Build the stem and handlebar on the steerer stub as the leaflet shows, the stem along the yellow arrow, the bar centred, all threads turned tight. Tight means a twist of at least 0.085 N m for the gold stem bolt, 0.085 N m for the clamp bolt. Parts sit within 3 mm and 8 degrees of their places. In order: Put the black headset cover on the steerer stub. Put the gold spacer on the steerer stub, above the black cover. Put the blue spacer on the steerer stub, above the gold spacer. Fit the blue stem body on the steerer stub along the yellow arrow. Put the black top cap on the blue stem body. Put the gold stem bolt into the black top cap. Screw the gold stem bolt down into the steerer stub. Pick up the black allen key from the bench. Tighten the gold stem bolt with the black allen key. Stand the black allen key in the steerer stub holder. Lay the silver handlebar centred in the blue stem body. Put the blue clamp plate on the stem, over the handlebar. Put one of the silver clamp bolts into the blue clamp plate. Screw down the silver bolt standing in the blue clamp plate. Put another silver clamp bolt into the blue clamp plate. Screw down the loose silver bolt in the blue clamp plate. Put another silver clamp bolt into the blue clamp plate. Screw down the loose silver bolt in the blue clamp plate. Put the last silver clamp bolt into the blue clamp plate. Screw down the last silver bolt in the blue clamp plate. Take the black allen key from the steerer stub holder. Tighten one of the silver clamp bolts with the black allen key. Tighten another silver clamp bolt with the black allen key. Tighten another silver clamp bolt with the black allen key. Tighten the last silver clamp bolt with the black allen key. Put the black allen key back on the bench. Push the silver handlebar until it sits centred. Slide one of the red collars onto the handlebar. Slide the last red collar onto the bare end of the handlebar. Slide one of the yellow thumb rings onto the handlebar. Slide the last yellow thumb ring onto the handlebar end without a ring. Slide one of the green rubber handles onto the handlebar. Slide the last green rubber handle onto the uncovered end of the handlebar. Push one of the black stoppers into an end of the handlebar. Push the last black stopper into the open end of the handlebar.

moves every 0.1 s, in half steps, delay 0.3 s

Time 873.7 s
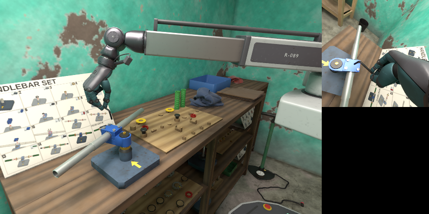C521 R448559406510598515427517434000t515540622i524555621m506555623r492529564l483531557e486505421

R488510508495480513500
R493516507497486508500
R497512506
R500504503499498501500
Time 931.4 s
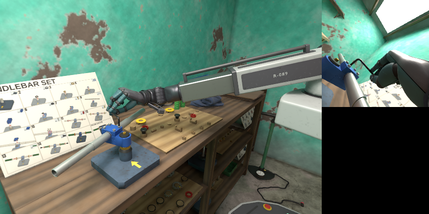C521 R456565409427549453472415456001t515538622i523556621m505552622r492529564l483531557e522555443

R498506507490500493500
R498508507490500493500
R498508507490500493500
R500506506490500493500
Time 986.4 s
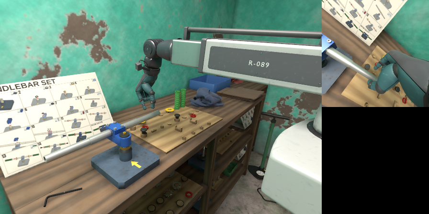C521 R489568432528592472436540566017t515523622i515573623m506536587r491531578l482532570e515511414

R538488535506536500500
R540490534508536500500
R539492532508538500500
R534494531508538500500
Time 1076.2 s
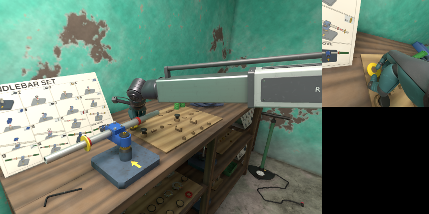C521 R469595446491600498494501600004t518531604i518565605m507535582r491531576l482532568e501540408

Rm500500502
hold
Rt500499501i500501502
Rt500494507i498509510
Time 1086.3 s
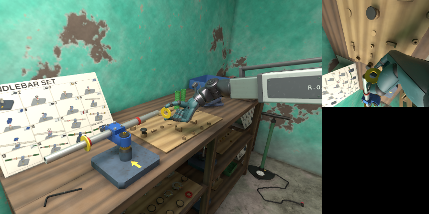C521 R509581439402500478499600506025t515514622i515576623m507532570r492528564l483531557e574547425

R499502496497500500500
hold
R500500503
R498498504
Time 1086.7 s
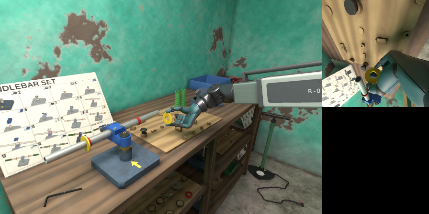C521 R509584435401499483499600498025t515514622i515576623m507532570r492528564l483531557e574548421

R485492514499502501500
R472484523
R465480527497502503500
R465482524496502504500
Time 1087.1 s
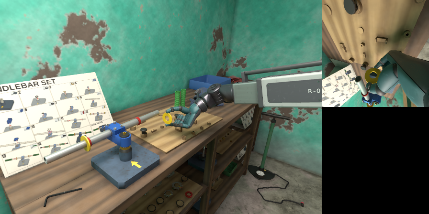C521 R509584436401499484499600498025t515514622i515576623m507532570r492528564l483531557e573548422

R473486515
R481492504
R490498498
R494502500
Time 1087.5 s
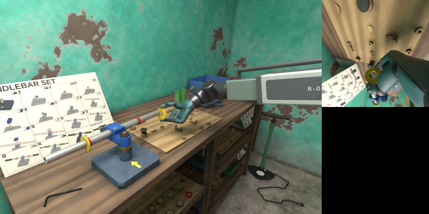C521 R502580441401497485497600495025t515514622i515576623m507532570r492528564l483531557e566546427

R496502498
R494502497
R490500490
R484500480
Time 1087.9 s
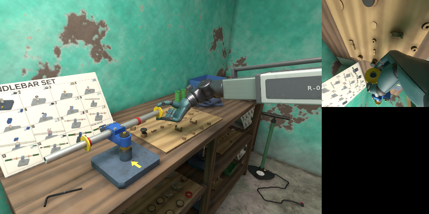C521 R499579440401496485497600495025t515514622i515576623m507532570r492528564l483531557e565546427

R473500468
R465500459
R460500455
R462500453
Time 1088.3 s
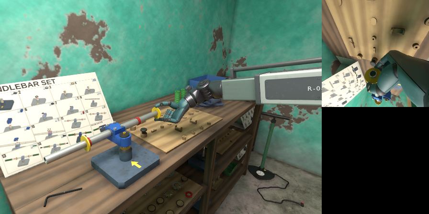C521 R496579437401496485497600495025t515514622i515576623m507532570r492528564l483531557e562546423

R462500453
R463500458
R473500468
R484500480
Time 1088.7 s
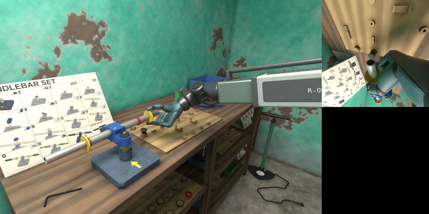C521 R487579426401497485497600495025t515514622i515576623m507532570r492528564l483531557e554546414

R488500487
R490500490
R495498494
hold
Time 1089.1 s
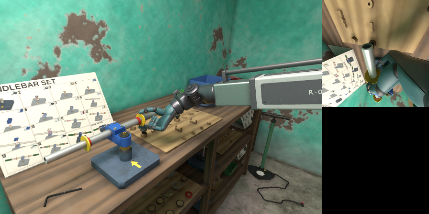C521 R482579420401497485497600495025t515514622i515576623m507532570r492528564l483531557e550546409

hold
hold
Rt501509499i501490499
Rt500503500i500497500r500500499
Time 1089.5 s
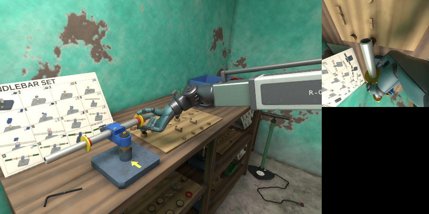C521 R481579418401497485497600495025t515514622i515576623m507532570r492528564l483531557e550546408

Rt500499500i500501500r500501500
Rr499500500
Rt500499500r500500499
Rt500499500i500501500r500500499
Rt500497500i500503500
Rt500494500i500508500m500500505r500500503l500500504
Rt500492500i500510499m500502509r499501506
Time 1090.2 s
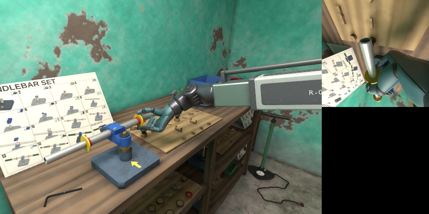C521 R480579418401497485497600495028t515512622i515578623m507533570r492528565l483531557e550546408

Rt500495499i500507499m500502509l500500509
R503500503t500499500i500503500m499503509r499503506l500500505
R518502505t500502500m499502507r500502505l500500506
R534502507t500503500m499502506r500502504l500500505
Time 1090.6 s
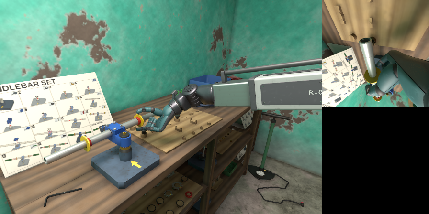C521 R480579418401497485497600495039t515506622i515586623m507533576r492529569l483531560e550546408

R541500508i500499500m500501503
R538500508m500501502r500500502l500501502
R521500505l500501502
R506500503m500500501r500500501
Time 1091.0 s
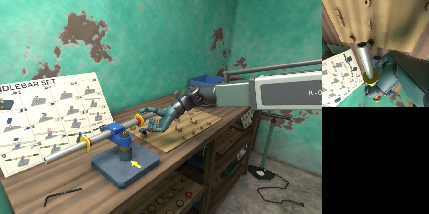C521 R485580419401497485497600495040t515507622i515588622m506536585r492531576l482531567e555546408

Rl500501502
hold
hold
Rt500498501i501503500m500502504
Rt500493501i502508499m499510518
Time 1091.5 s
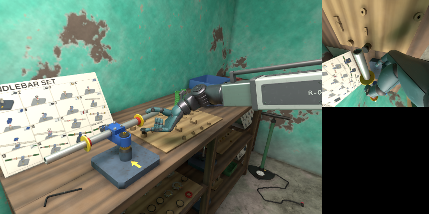C521 R489580420401497485497600495039t515508622i515587622m506536587r492532578l482532570e558546409

Rt500487500i506513497m498536533
Rt500485499i506513497m500557531
Ri506509497m501550518
Ri503505499m502533504
Rm501518499
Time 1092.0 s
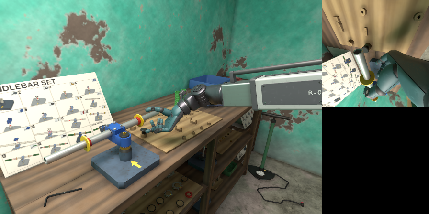C521 R489580420401497485497600495072t515496622i520599620m505568619r492532578l482532570e558546409

Rt500499500
R506500503m500505500
R528500507
R551500513501500499500t500503500i500498500m500497500
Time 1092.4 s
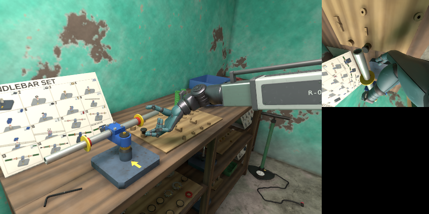C521 R489580420401497485497600495093t515491622i523604619m506604623r492532578l482532570e558546409

R559498527513494496500t500507500i500495502m500493500
R554496540524488494500t500510500i500492502m500490500
R537492545530484491500t500511500i500491503m500489500
R520490545531482490500t500511500i500493502m500489500
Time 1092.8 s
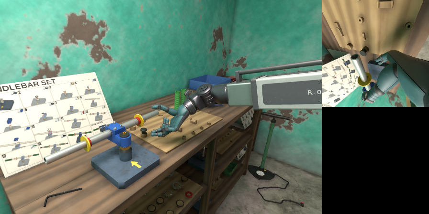C521 R498580422401498483499600500093t515493622i523602619m506602623r492532578l482532570e565545410

R508492544533482488500t500511500i500494501m500489500
R507492543531484490500t500510500i500492501m500489500
R507490543531484490500t500508500i500491501m500489500
R507490543531482490500t500506500i501490500m500495500
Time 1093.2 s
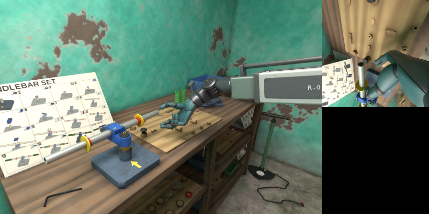C521 R504578431405511471504597523069t515507622i523592622m506588623r492532578l482532570e567540417

R507490540530482488500t500505500i500494500m500495500
R507490540530482488500t500505500i500496500m500497500
R506488541530482488500i500495500
R506490541530482488500t500498500i500496500m500498500
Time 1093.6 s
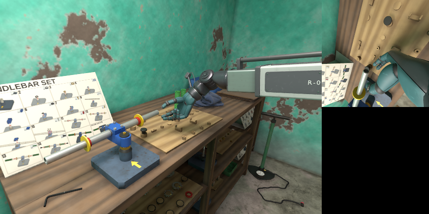C521 R506577440411527463507588546050t515515622i524581623m506579623r492532578l482532570e566535424

R507490540529482487500t500496500i500499500m500499500
R507490540529482487500t500499500i500499500
R507490540529482487500i500499500m500499500
R507490540529480487500t500507499i500496500m500497499r500499498l501500499
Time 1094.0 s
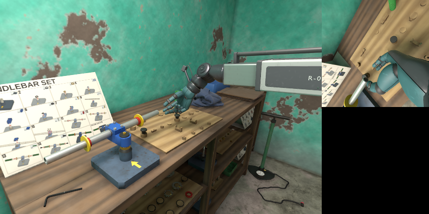C521 R508575448420544458506575566045t515516622i524577623m506576623r492532578l482532570e563530429

R507490540527480485500t500502500i500499500m500501500r499500500l500500501
R506492538527482485500t500503500i500499500m500499500l500500501
R506490538527482485500t500499500i500501500m500502500r500500501
R506490538526480484500m500501500
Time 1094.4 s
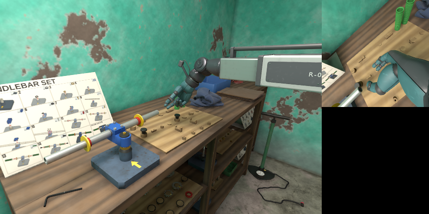C521 R509574456431559458502560580040t515519622i524575623m506574622r492531577l482532570e562527433

R506490538526480481500
R506492538527480483500
R504490537526480484500
R506490538525480482500
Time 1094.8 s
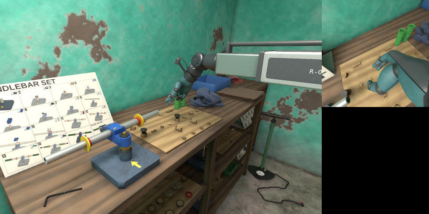C521 R511572465447577463495540591042t515519622i524576623m506576623r492532579l481532571e558522438

R506492538525482480500
R506492538525482480500
R506492536525480480500
R506492536525480480500
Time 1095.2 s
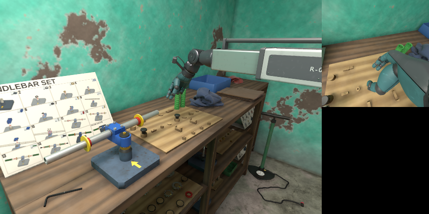C521 R513571474464589472485524596042t515519622i524576623m506576623r492532579l482532571e554519442

R504492537525480480500
R504492537523480478500
R506492536522482477500
R506492536522482477500
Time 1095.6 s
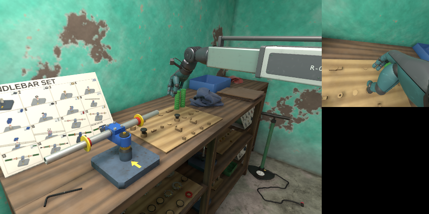C521 R515569482482597486472509596042t515519622i524576623m506576623r492532579l482532571e551517444

R504494537523482478500
R506494538522482477500
R506494536521482475500
R506494536522482474500
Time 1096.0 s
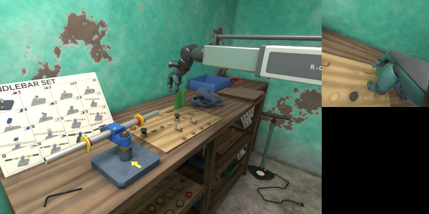C521 R517568491501600501459499591042t515519622i524576623m506576623r492532579l482532571e547517447

R506496536522482474500
R506496536521484475500
R507494537519484474500
R507494537521484472500
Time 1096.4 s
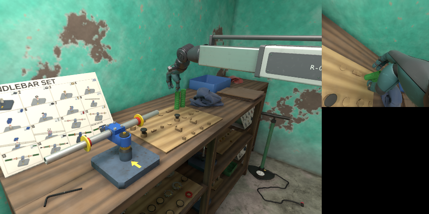C521 R519566499519596518446495584042t515519622i524576623m506576623r492532579l482532571e543517449

R507496537521484472500
R507498537519484471500
R511504541519486471500
R518512546518486472500
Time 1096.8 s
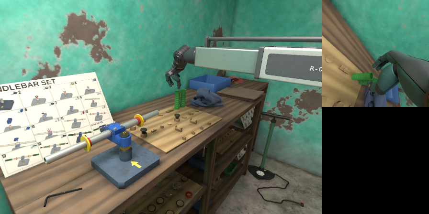C521 R521565508534587536434495575042t515519622i524576623m506576623r492532579l482532571e540519452

R531534553513490479500
R541554558509494486500
R538556549
R530542535
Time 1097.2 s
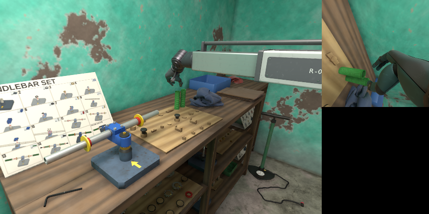C521 R525568519546573550427500568042t515519622i524576623m506576623r492532579l482532571e540526457

R516522518
R508506506
hold
R500500500
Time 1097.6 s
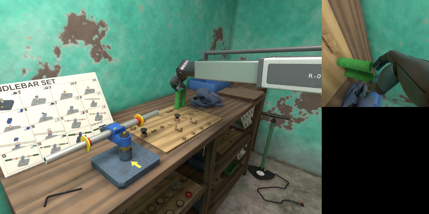C521 R532577526548571552426501567042t515519622i524576623m506576623r492532579l482532571e544535464

R500502503
R505510509
R512518513
R515522516500498500500
R514522515
